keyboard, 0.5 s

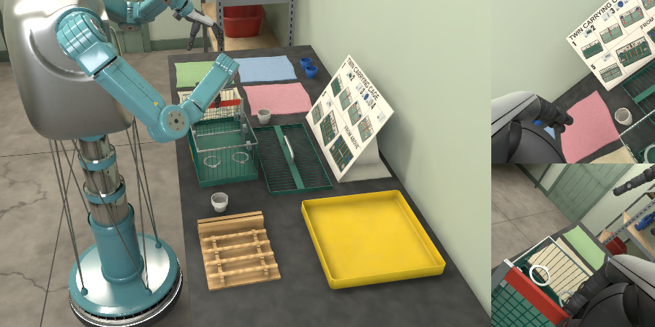R -105 852 1474, -1 100 7, -23 -7 97, 0, tips 15 39 124, 21 52 126, 4 53 125. L -150 729 1676, 0 100 0, -94 0 -33, 96, tips 15 12 123, 21 -106 124, 4 -106 125. Base. Camera 1855, 0 60 80, 100 1 0

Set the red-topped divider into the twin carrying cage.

R> f52
